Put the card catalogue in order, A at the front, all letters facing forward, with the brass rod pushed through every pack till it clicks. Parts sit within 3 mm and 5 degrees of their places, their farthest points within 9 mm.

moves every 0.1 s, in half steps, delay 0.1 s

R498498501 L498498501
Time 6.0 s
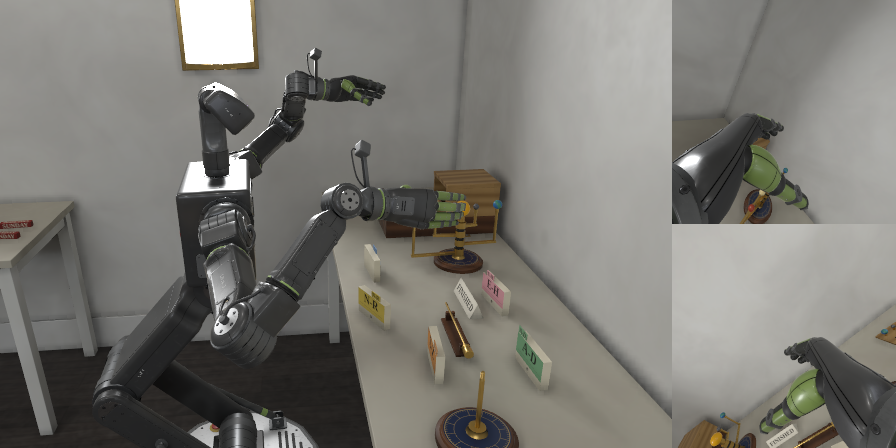C522 R550590521549524584586497450096t515488623i521606624m504606625r487607622l472604602e460628453 L527560650589533470463519409096t515512623i521394624m504394625r487393622l472396602e459590702

R503498508506496505500
R508502519519488513500
R510502525526482519500
R510502525528480519500e500466497
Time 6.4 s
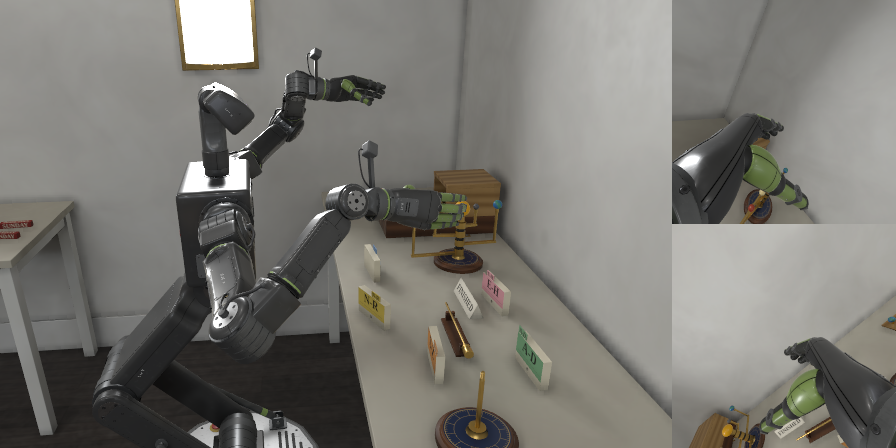C522 R551591523543519588589508455096t515488623i521606624m504606625r487607622l472604602e460625452 L527560650589534470463519409096t515512623i521394624m504394625r487393622l472396602e459590702

R507498524530480518500e511490502
R505496524530480518500
R500496524535476522500
R494496526545472525500
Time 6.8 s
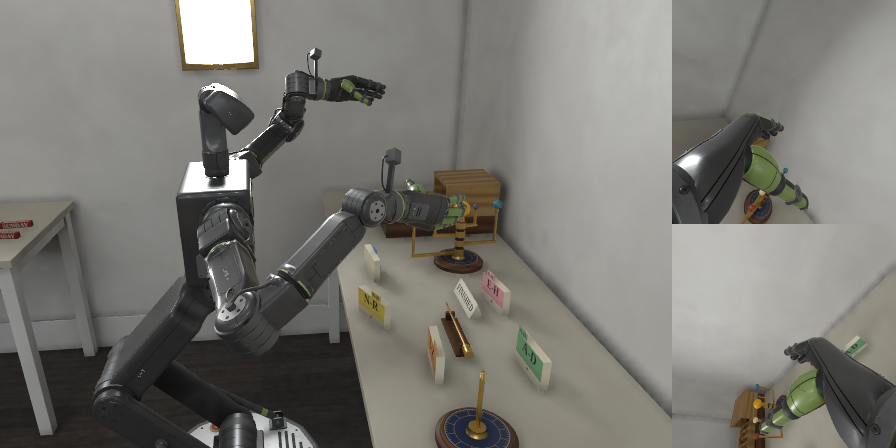C522 R552590529526503596592529474096t515488623i521606624m504606625r487607622l472604602e463623453 L527560650589534470463519409096t515512623i521394624m504394625r487393622l472396602e459590702

R490496524552470525500
R485496520556470524500
R482498516563472524500
R480502509567476526500
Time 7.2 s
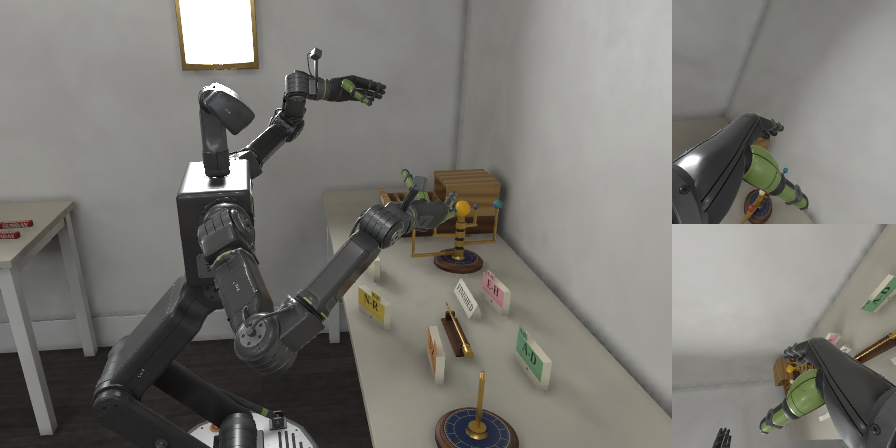C522 R549588533507467594586550511096t515488623i521606624m504606625r487607622l472604602e469636457 L527560650589534470463519409096t515512623i521394624m504394625r487393622l472396602e459590702

R479506505569480527500
R480510502570484529500
R484516502570488533500
R487518502568492537500
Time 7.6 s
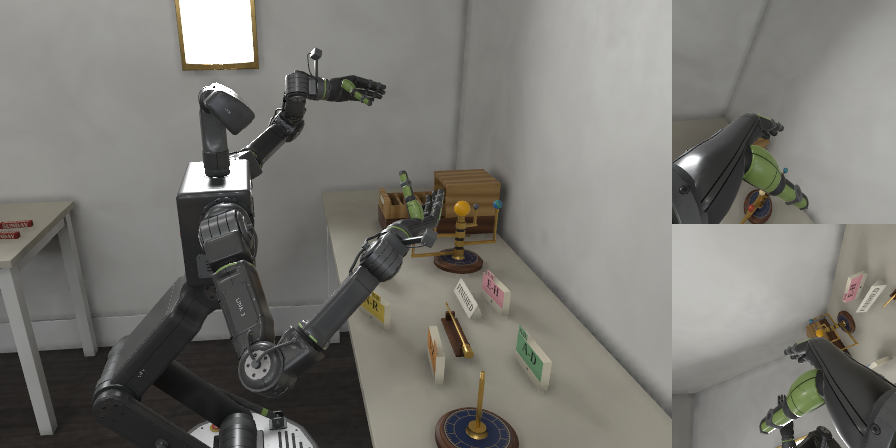C522 R546589533508425565570551550096t515488623i521606624m504606625r487607622l472604602e467656466 L527560650589534470463519409096t515512623i521394624m504394625r487393622l472396602e459590702

R492518506565498542500
R501518512560502546500
R513514518552502549500
R525508521543502553500
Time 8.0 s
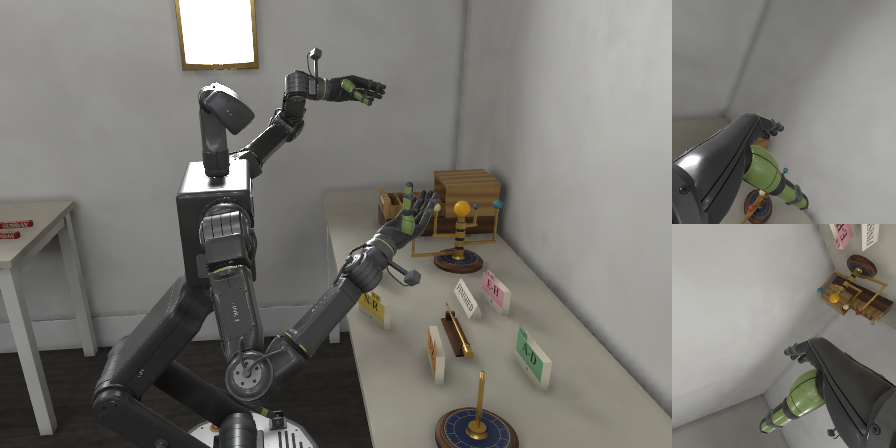C522 R547593533536410525554542573096t515488623i521606624m504606625r487607622l472604602e460663468 L527560650589533470463519409096t515512623i521394624m504394625r487393622l472396602e459590702

R535504512539504555500e537360442
R543502494541506557500e540396474
R532502487543506558500
R513504484548504557500
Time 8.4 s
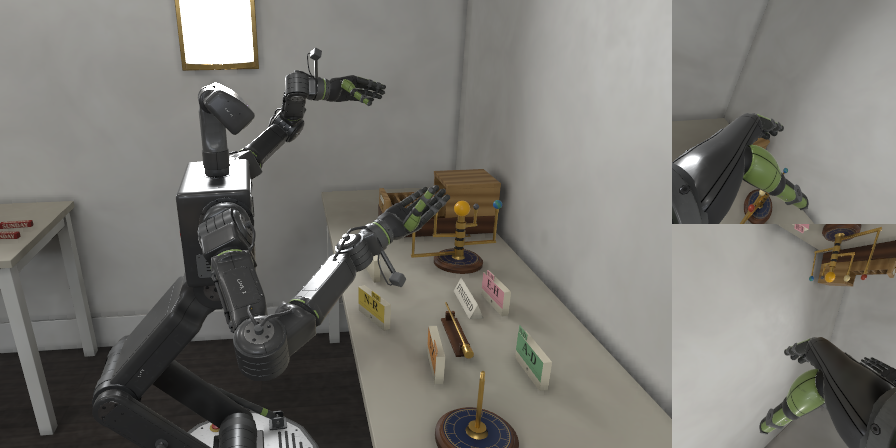C522 R556594533570429498539536585096t515488623i521606624m504606625r487607622l472604602e467638457 L527560650589534470463519409096t515512623i521394624m504394625r487393622l472396602e459590702

R497506492545502556500
R491510509536500558500
R489514523528494561500
R488518531522490563500
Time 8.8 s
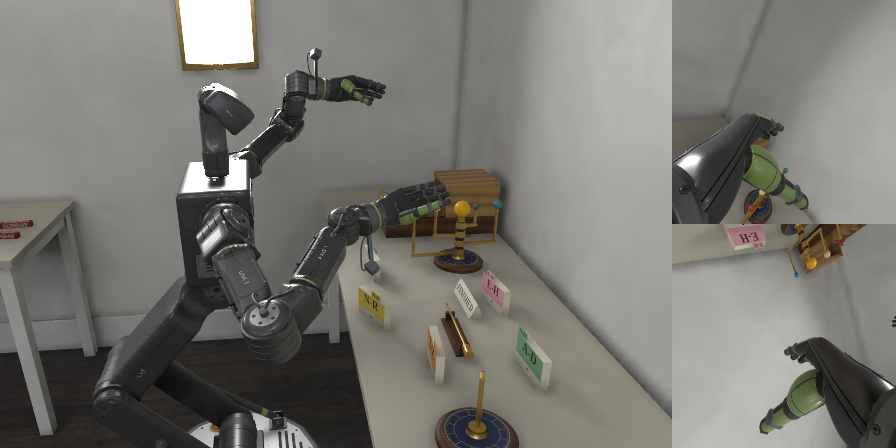C522 R557598532593469480528523593096t515488623i521606624m504606625r487607622l472604602e472629457 L527559650589533470463519409096t515512623i521394624m504394625r487393622l472396602e459590702

R487520534520486562500
R481522536518482563500
R473522534518482563500
R462520532520482562500
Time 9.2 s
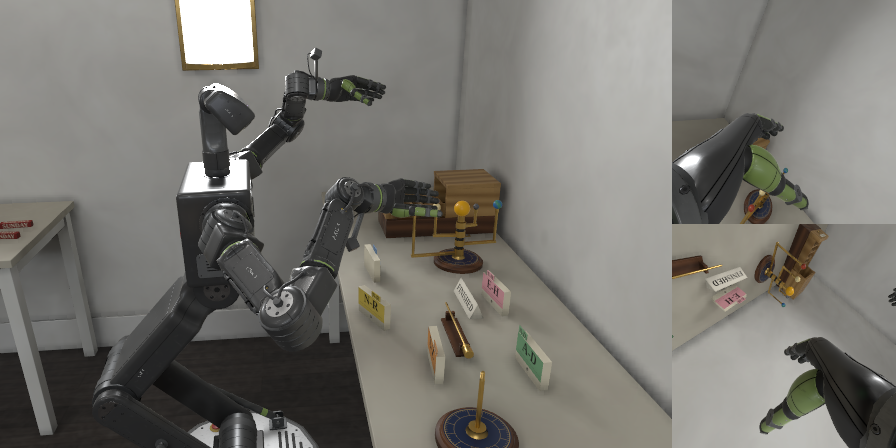C522 R554605540598517490507518598096t515488623i521606624m504606625r487607622l472604602e480625460 L527560650589534470463519409096t515512623i521394624m504394625r487393622l472396602e459590702

R453518526518482560500
R444516518515484556500
R441510510512488548500
R442504502507490541500
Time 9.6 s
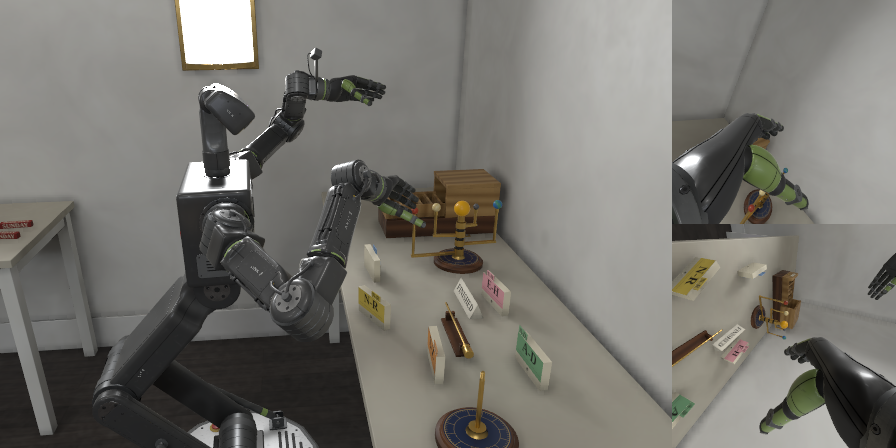C522 R543610545582557506489505599096t515488623i521606624m504606625r487607622l472604602e485622463 L527560650589534470463519409096t515512623i521394624m504394625r487393622l472396602e459590702

R457500499504492529500
R480500499
hold
hold
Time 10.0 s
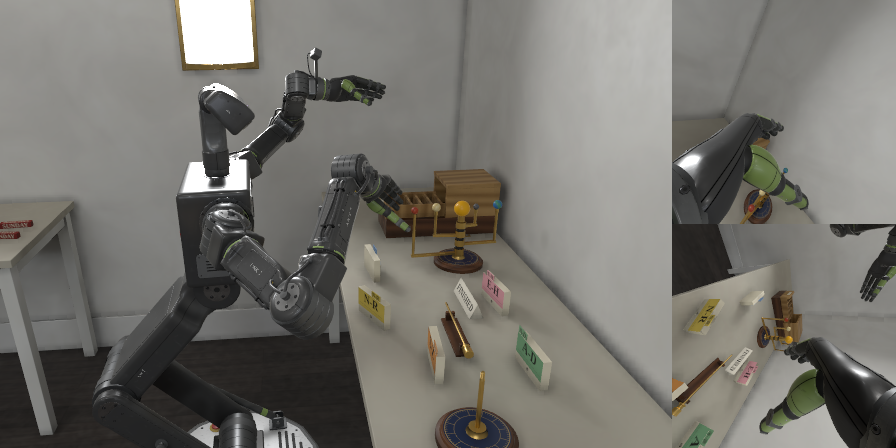C522 R535611546571570511484500599096t515488623i521606624m504606625r487607622l472604602e485621463 L527560650589534470463519409096t515512623i521394624m504394625r487393622l472396602e459590702

hold
hold
R497496500
R496496501
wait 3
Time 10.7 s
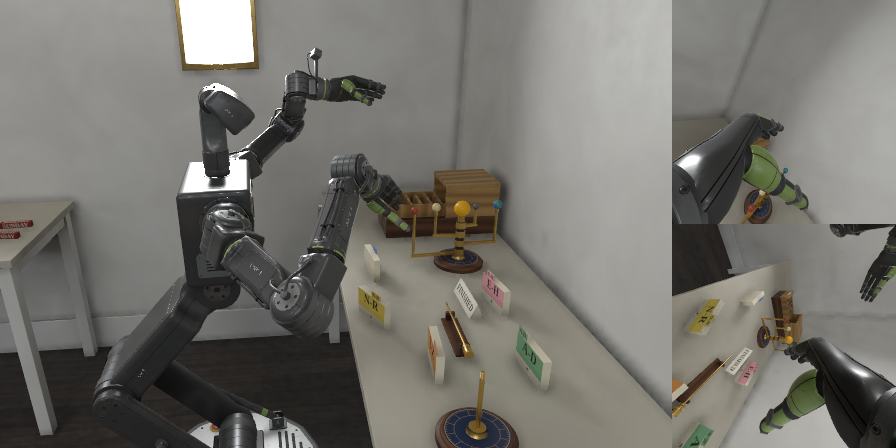C522 R535611546571570511484500599096t515488623i521606624m504606625r487607622l472604602e485621463 L527560650589534470463519409096t515512623i521394624m504394625r487393622l472396602e459590702

Rt500499499i500502499
Rt500492497i500509496m500505498r500502499
Rt500484491i500518489m500514492r500510495l499505497
Rt500480487i500521486m500518488r500518489l499510493
Rt498483486i500517486m500518486r500518487l498517486
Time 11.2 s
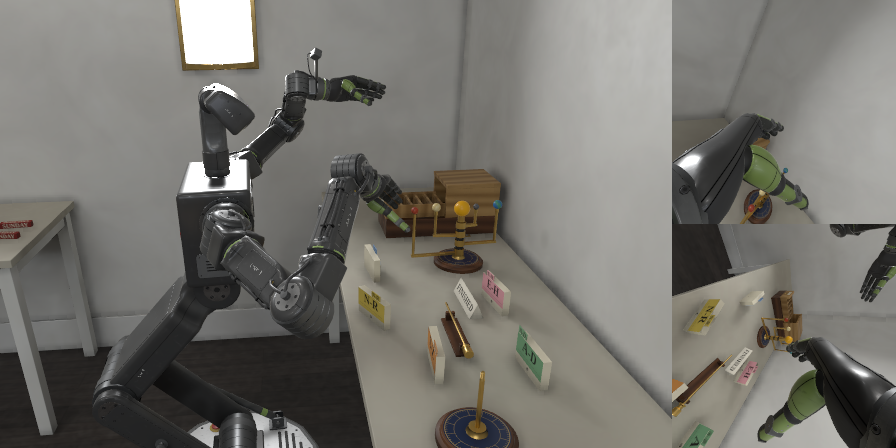C522 R535611546571570511484500599096t515477618i521617619m504615621r487613619l471607601e485621463 L527560650589534470463519409096t515512623i521394624m504394625r487393622l472396602e459590702

Rt500490490m500512490r500511491l499513488
Rr500508492
Rl500505494
Rl499505494
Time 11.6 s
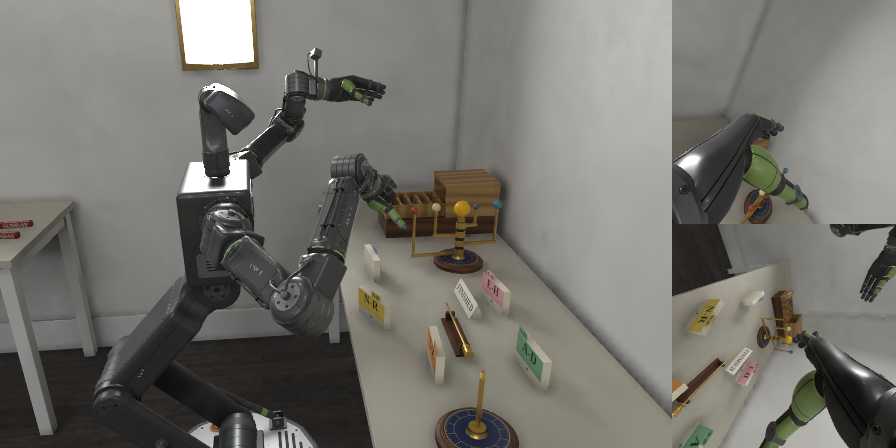C522 R535611546571570511484500599096t515464606i521630607m504630609r487629606l470621588e485621463 L527560650589534470463519409096t515512623i521394624m504394625r487393622l472396602e459590702

R501510494r500501499l499504495
R504530488
R509558479500504497500
R516586467503508493500
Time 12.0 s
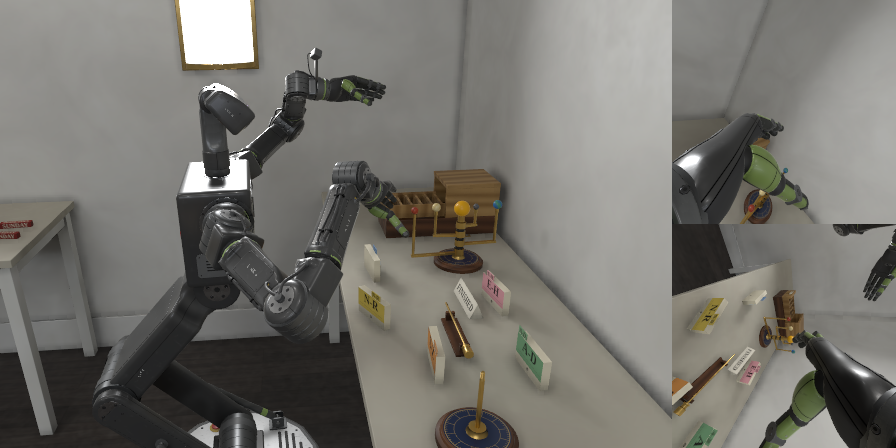C522 R536616544571569511485500599096t515463606i521630607m504630608r487631604l469625583e482622461 L527560650589534470463519409096t515512623i521394624m504394625r487393622l472396602e459590702

R520606459503508490500
R520614456500508490500
R519614457500510490500
R520616459502510489500
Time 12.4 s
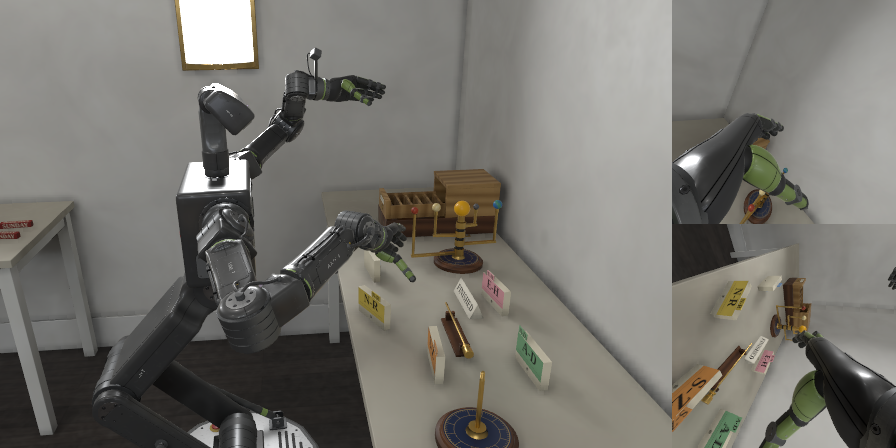C522 R542639535576564506492500600096t515463606i521630607m504630608r487631604l469625583e464620453 L527559650589533470463519409096t515512623i521394624m504394625r487393622l472396602e459590702

R525612463502510489500
R527604466500508490500
R527586476500506493500
R524562488
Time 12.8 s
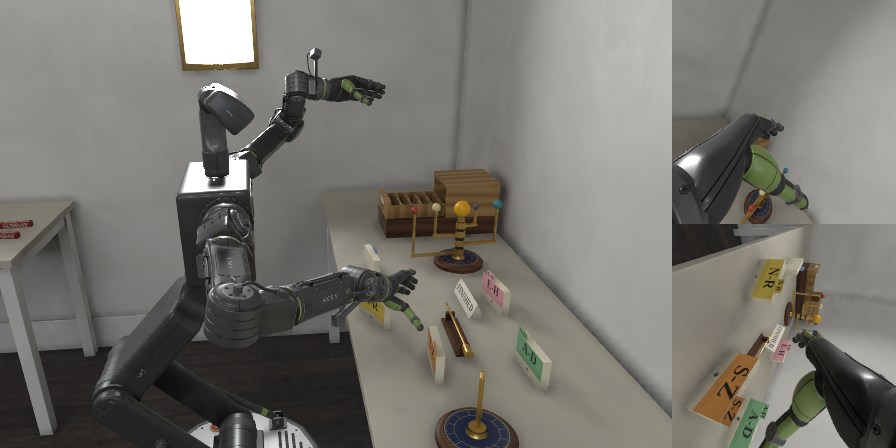C522 R548663526581559501499500600096t515463606i521630607m504630608r487631604l469625583e458617451 L527560650589534470463519409096t515512623i521394624m504394625r487393622l472396602e459590702

R518536497
R510514500
R501502502
R498498501
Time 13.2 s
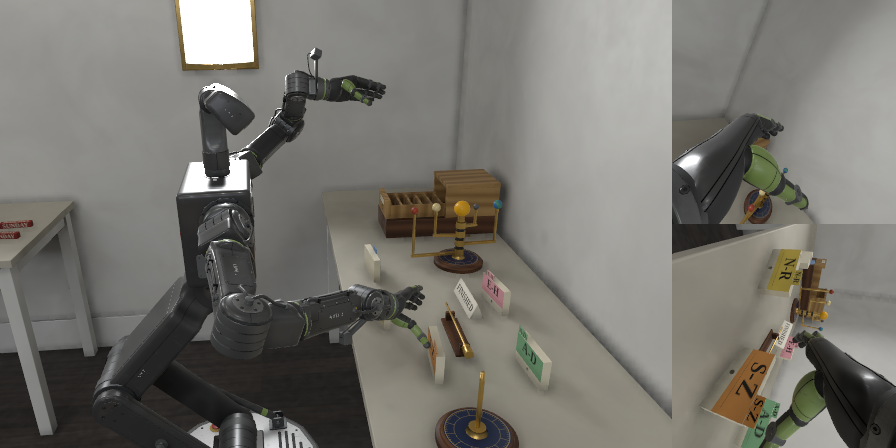C522 R551671525581558500499500600096t515463606i521630607m504630608r487631604l469625583e460623452 L527560650589534470463519409096t515512623i521394624m504394625r487393622l472396602e459590702

hold
hold
R509514496500506500500t500505505i500494505m500494504r500495505l501496505
R519532492500510497500
R523540494502510499500i500494505m500495504
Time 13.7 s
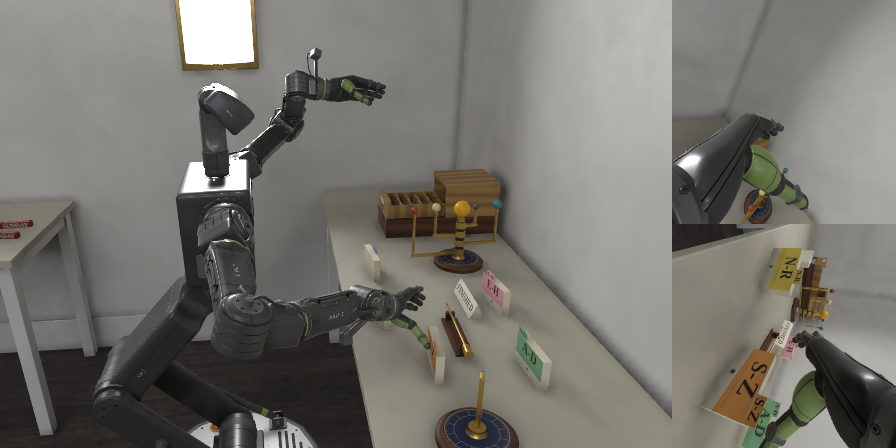C522 R552672525581558499501500600096t515464607i521629608m504629609r487630605l469624584e461624452 L527559650589533470463519409096t515512623i521394624m504394625r487393622l472396602e459590702

R524540495500506500500t500503503i500494505m500496504r500495504l502496504
R522534497i500494504m500496504r500495504l501496505
R519526499t500503502i500494504m500495504r500495504l501496504
R510512500t500503502i500494504m500495504r500495504l501496504
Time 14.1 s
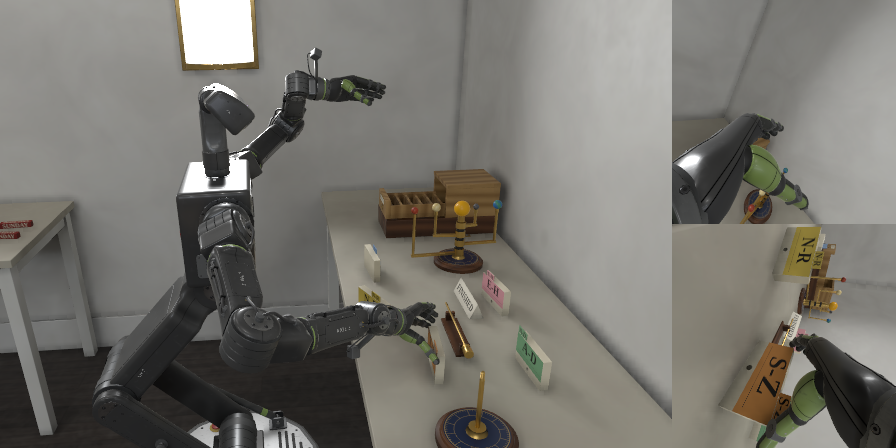C522 R557681523582558495506500600096t515469612i521621615m504623615r487623611l471619590e463632454 L527560650589534470463519409096t515512623i521394624m504394625r487393622l472396602e459590702

Rt500503502i501500500m500495504r500495504l500495505
R497498500t500503502i500501499m500495504r500494504l500495504
Rt500503502m500494503r500494504l500495504
Rt500504502m500494503r500494503l500496503
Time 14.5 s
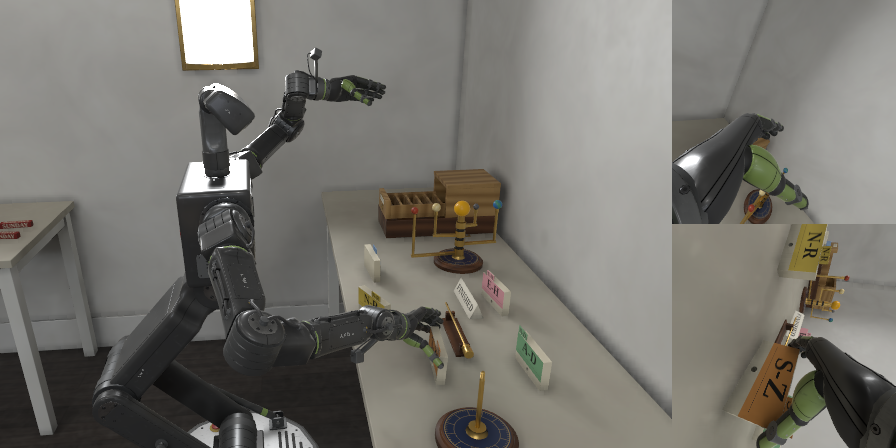C522 R559683523582558495506500600096t516473614i521618616m504617620r488617616l472612596e464633455 L527560650589534470463519409096t515512623i521394624m504394625r487393622l472396602e459590702

Rt499505503i500499500m500498500r500497502
Rt499508503i500495502m500497500
Rt499513505i500492504m500494501
Rt500514505i500492504m500491502
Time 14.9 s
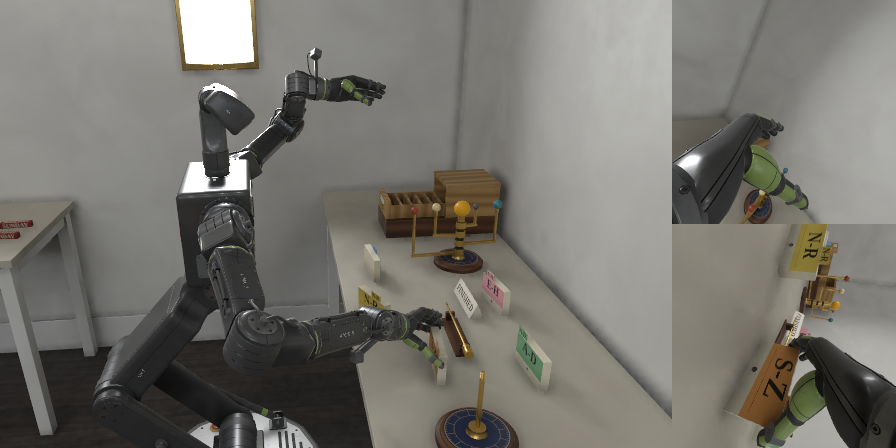C522 R559683523582558495506500600096t515477617i521617616m504616620r488612619l472609599e464633455 L527560650589534470463519409096t515512623i521394624m504394625r487393622l472396602e459590702

Rt500514504i500490504m500488503r500498501l500498501
Rt500515504i500490504r500497501
Rt500514504m501488503
R498494501t499513504
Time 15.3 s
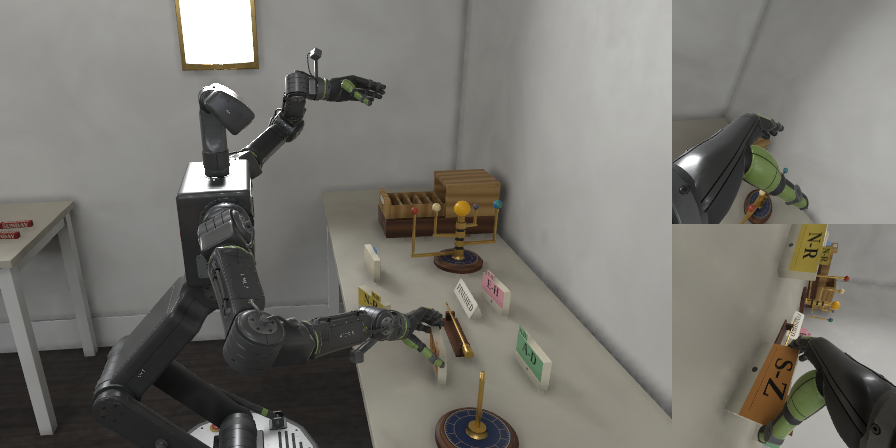C522 R559683523582558495506500600096t516481618i521616618m504615621r488610620l472607600e464633455 L527560650589534470463519409096t515512623i521394624m504394625r487393622l472396602e459590702

R500478500
R503454500
R508424501500502500500
R514398500500506500500
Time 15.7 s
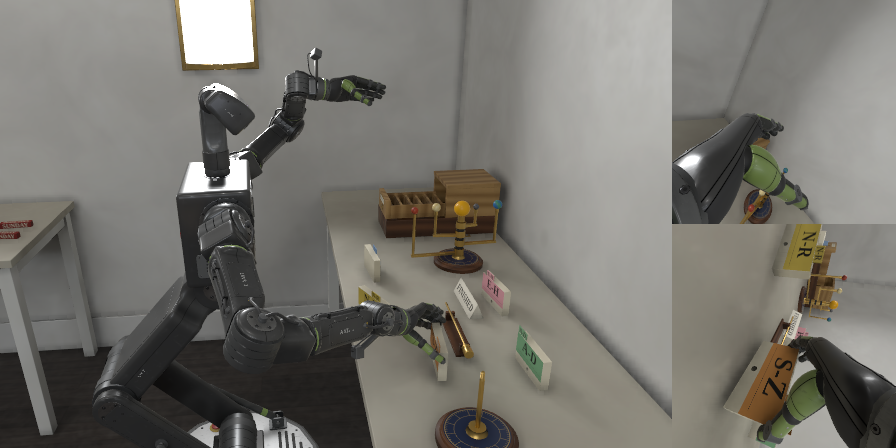C522 R559679523582558495506500600096t517481619i522616617m504616621r488609620l472607600e464631454 L527560650589534470463519409096t515512623i521394624m504394625r487393622l472396602e459590702

R520384501500512500500t497511503i499489504m500487503
R527380500500518500500e525490507
R530378501499520498500
R533378498499522498500
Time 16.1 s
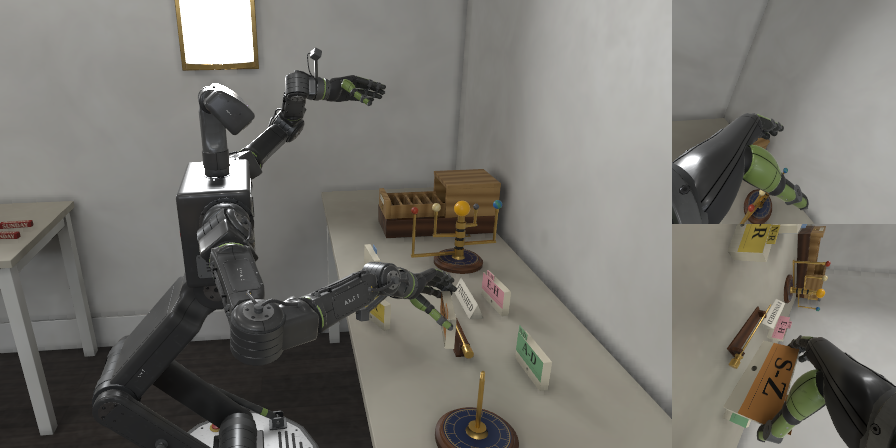C522 R564655523581558488514500599096t517481619i521616618m504615621r488609620l472607600e467627455 L527559650589534470463519409096t515512623i521394624m504394625r487393622l472396602e459590702

R538380498500522500500
R540382498500522500500
R545392498499520498500
R548408498499518498500t496510503m500486503
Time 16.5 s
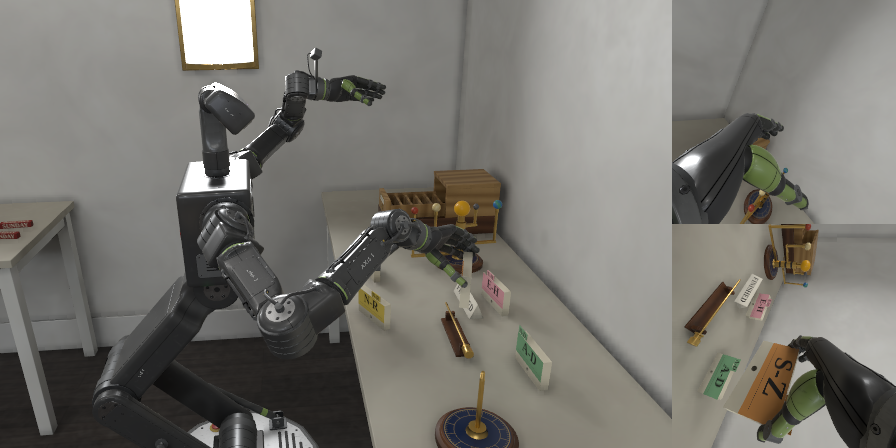C522 R572629522578558476530500595096t517481619i521616618m504615621r488609620l472607600e481628462 L527560650589534470463519409096t515512623i521394624m504394625r487393622l472396602e459590702

R545436498499514498500
R538462498499510498500 L496498501
R523482498
R509492499
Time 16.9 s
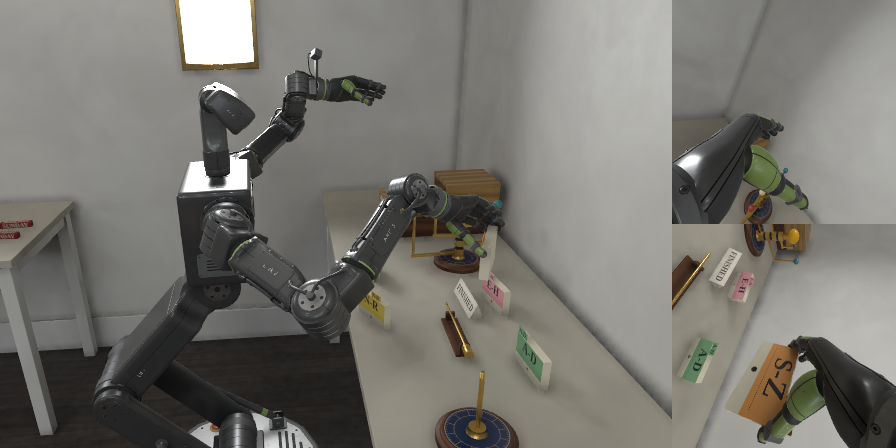C522 R582615521574558467540500592096t516480619i521615618m504615622r488609620l472607600e493626471 L528560650589534470463519409096t515512623i521394624m504394625r487393622l472396602e459590702

R500498497502502499500
hold
hold
R497496502
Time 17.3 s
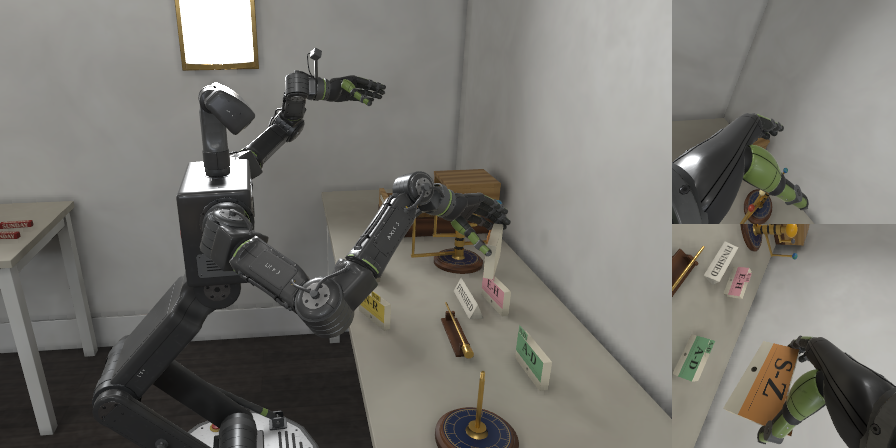C522 R583615521574558467541500591096t515479619i521615618m504615622r488609620l472607600e494626472 L527560650589533470463519409096t515512623i521394624m504394625r487393622l472396602e459590702

hold
B501505505
Rt498510503 B503513514
B505523524
B506533534
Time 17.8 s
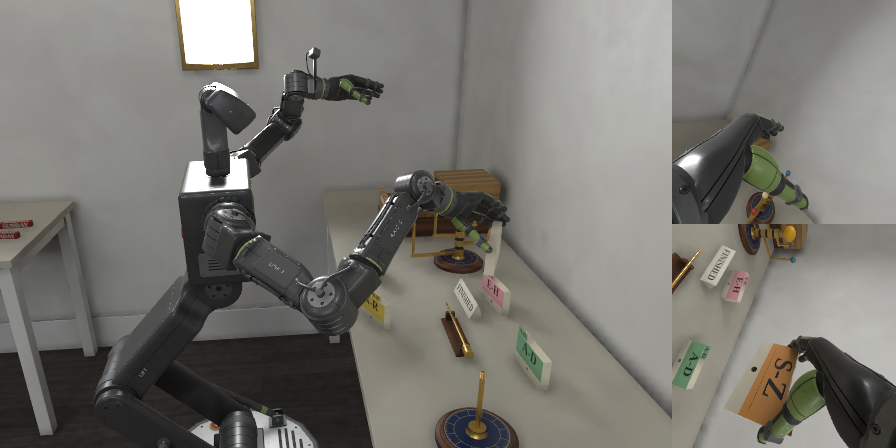C522 R585615527575558469539499592096t516479619i521615618m504615622r488609620l472607600e496626475 L526559655590534473465519408096t515512623i521394624m504394625r487393622l472396602e457590705

R498496511497500500500 B508542542
B509549550
B509554556
B510559561
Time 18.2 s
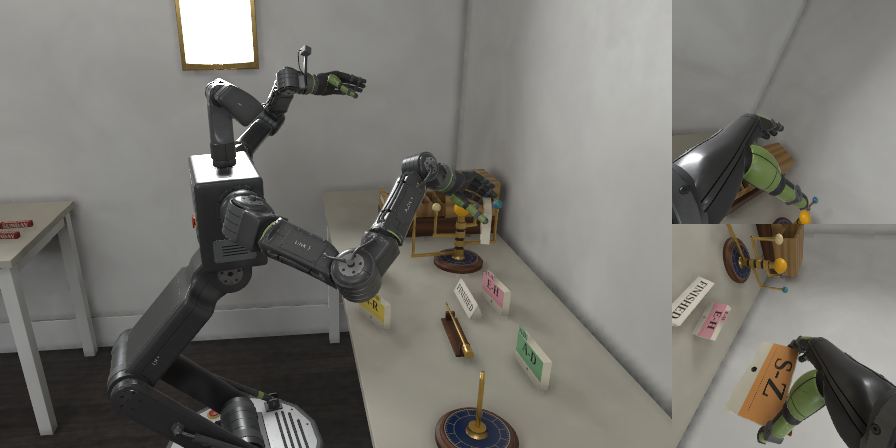C522 R591615572579558479526500597096t516479619i521615618m504615622r488609620l472607600e509626504 L515560690593534485478519404096t515512623i521394624m504394625r487393622l472396602e441591727

B510562564
B510565567
B510566568
B511565567
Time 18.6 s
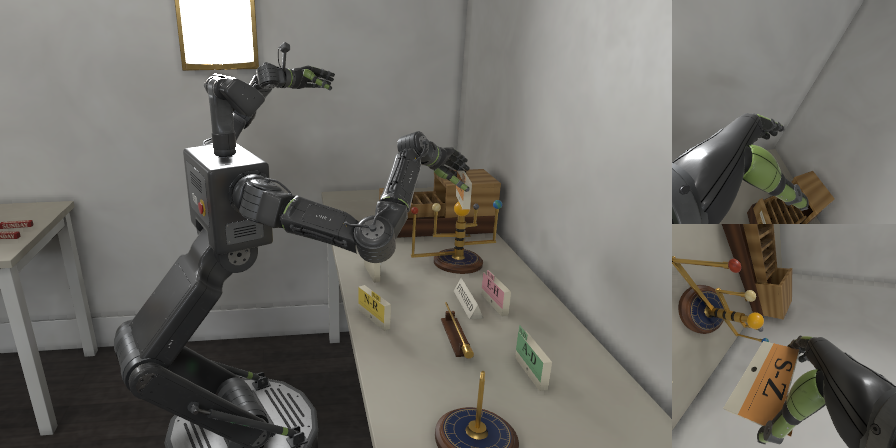C522 R588615633581558495506500600096t516479619i521615618m504615622r488609620l472607600e521626549 L490560734594534504497519402096t515512623i521394624m504394625r487393622l472396602e412590755

B510562564
B510558561
B509553555
B508547548
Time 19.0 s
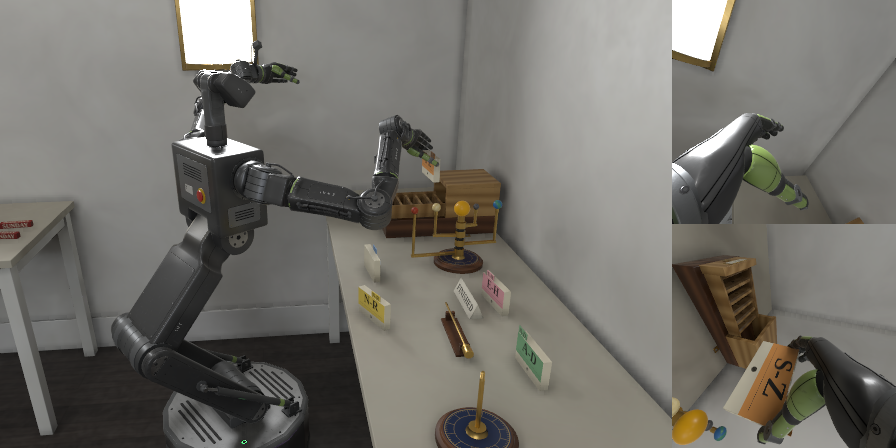C522 R574615692581558510487500599096t516479619i521615618m504615622r488609620l472607600e525626597 L458560772592533522516519403096t515512623i521394624m504394625r487393622l472396602e377590778

Ri499489504m501486503 B507539541
B506531533
B505522523
B503512513
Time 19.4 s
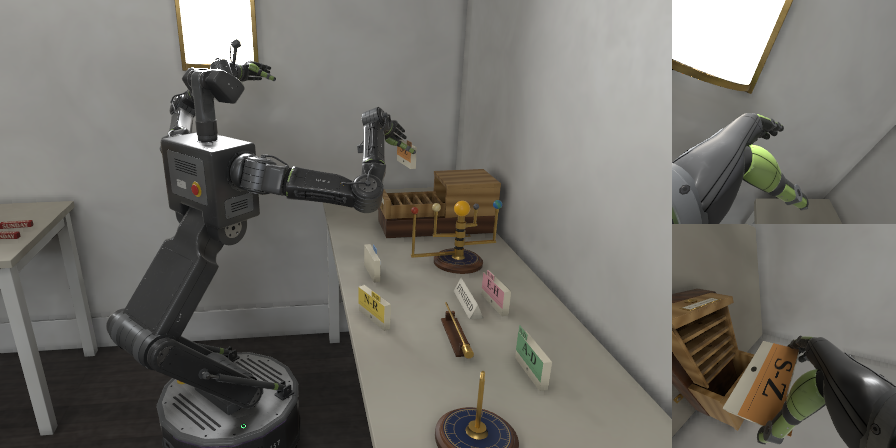C522 R560615725579558520475500597096t516479619i521615618m504614622r488609620l472607600e522626628 L435560791589533532527519406096t515512623i521394624m504394625r487393622l472396602e352590788

hold
R503498493
hold
hold
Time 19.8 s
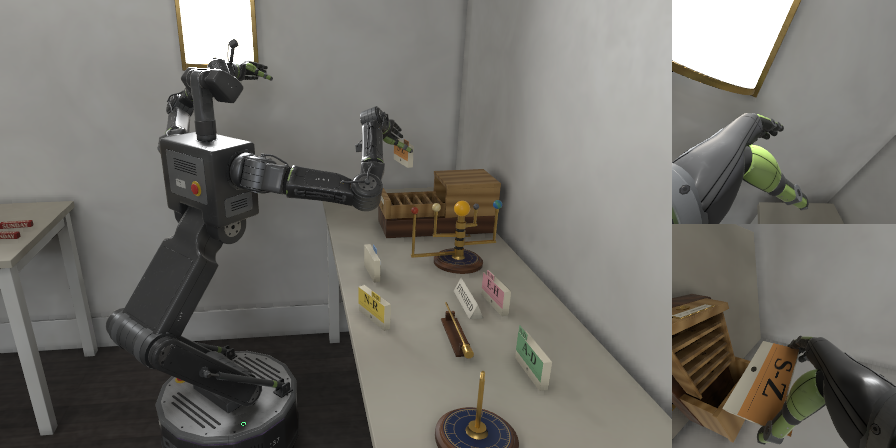C522 R559615728579558521474500597096t516479618i521615618m504614622r488609620l472607600e521626634 L433559792588534534529519406096t515512623i521394624m504394625r487393622l472396602e348590790

hold
hold
hold
hold
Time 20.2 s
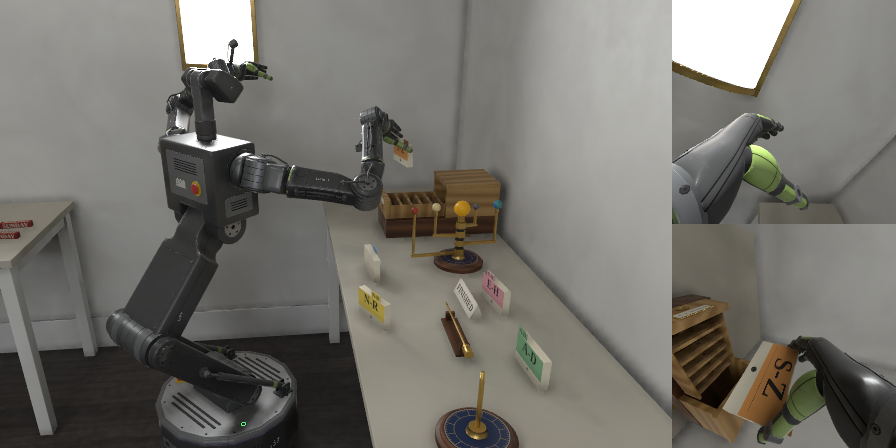C522 R558615729579558521474500597096t516479618i521615618m504614622r488609620l472607600e521626634 L433560793588534534529519406096t515512623i521394624m504394625r487393622l472396602e347590790

hold
R511514509500502500500
R526534523500506500500
R546560541500512500500
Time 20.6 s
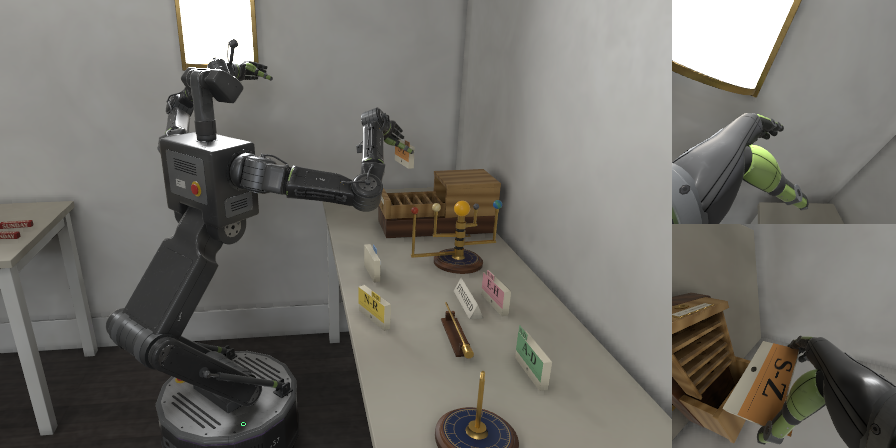C522 R560617730579558520475500597096t516479618i521615618m505614622r488609620l472607600e521626635 L433560793588533534529519406096t515512623i521394624m504394625r487393622l472396602e347590790

R562578552500516500500
R567586556500518500500
R562584549502518499500
R546570534502512499500t499511503i500489504m499486503
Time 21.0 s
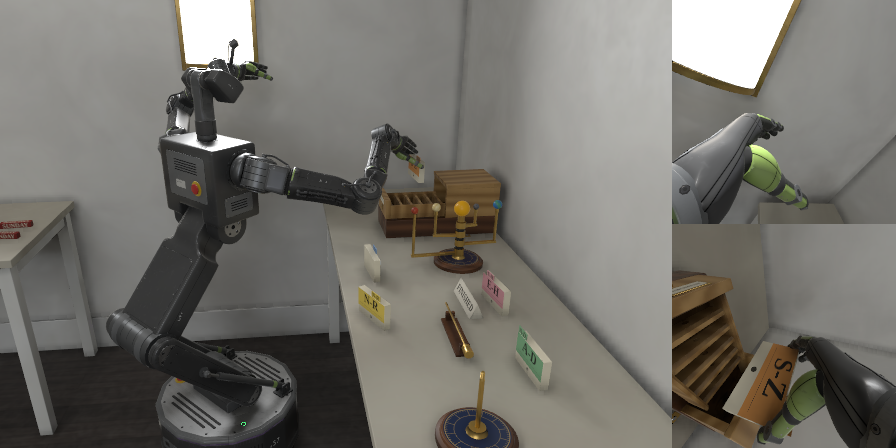C522 R574635741580559510487500599096t516479618i521615618m505614622r488609620l472607600e520633645 L433560793588534534529519406096t515512623i521394624m504394625r487393622l472396602e347590790

R529552516500506497500
R513526505
R503510500
hold
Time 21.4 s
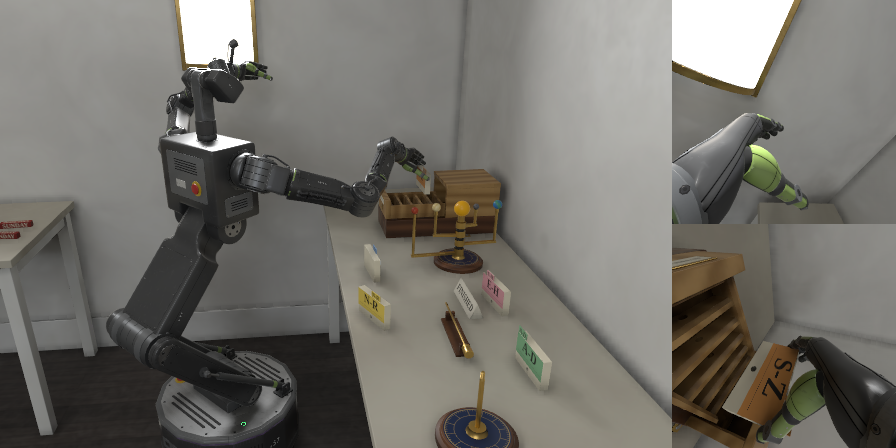C522 R580645745581558507492500600096t517479619i521615618m504614622r488609620l472607600e518637651 L433560793588534534529519406096t515512623i521394624m504394625r487393622l472396602e347590790

hold
Rt496511503i500488505m500486503
R499496498
hold
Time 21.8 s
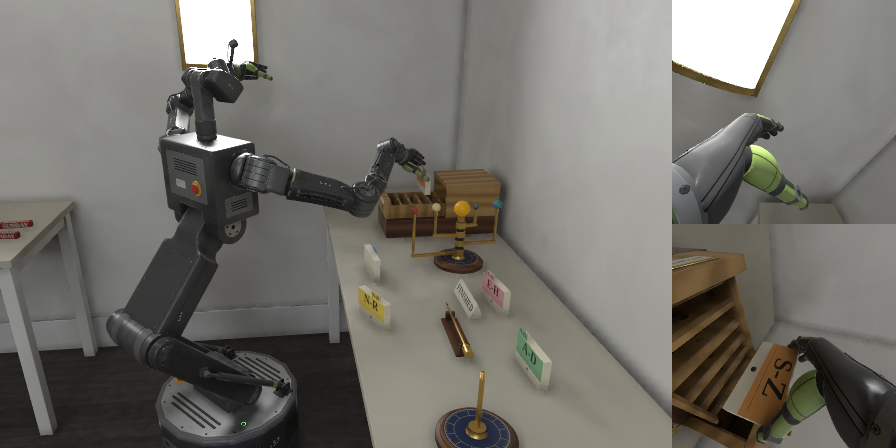C522 R580645745581558507492500600096t517479619i521615618m504614622r488609620l472607600e518637651 L433560793588534534529519406096t515512623i521394624m504394625r487393622l472396602e347590790

hold
R499494498
hold
hold
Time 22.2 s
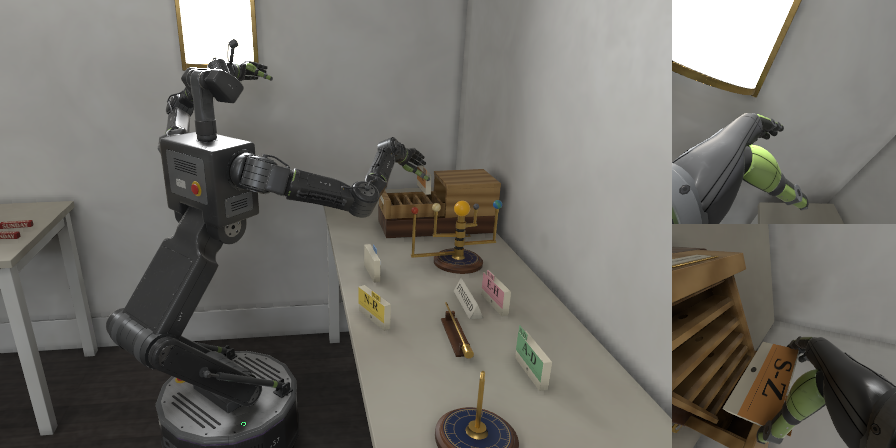C522 R581645745581558507492500600096t516479619i522615619m504614622r488609620l472607600e518637651 L433560793588534534529519406096t515512623i521394624m504394625r487393622l472396602e347590790

hold
R515504497501500502500
R534514496501502504500
R543522494
R538526495501500502500
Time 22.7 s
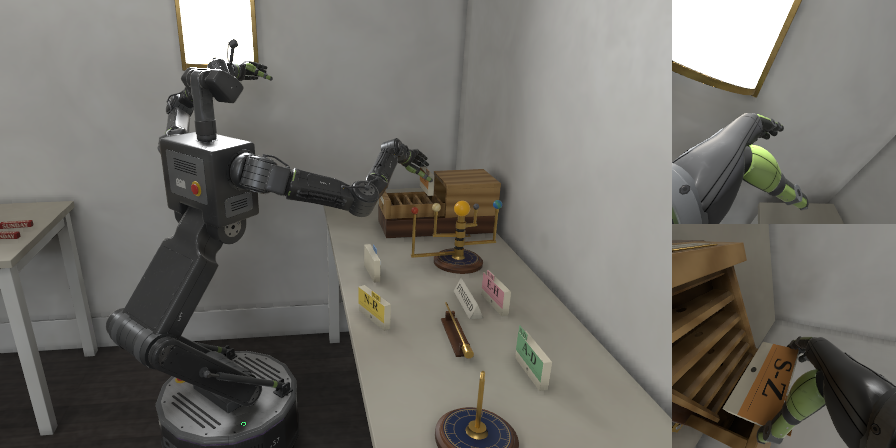C522 R584647744580559506492499600096t516479619i522615619m504614622r488609620l472607600e518637652 L433560793588533534529519406096t515512623i521394624m504394625r487393622l472396602e347590790

R522524497501500502500
R506524498
R499526498
R499528498
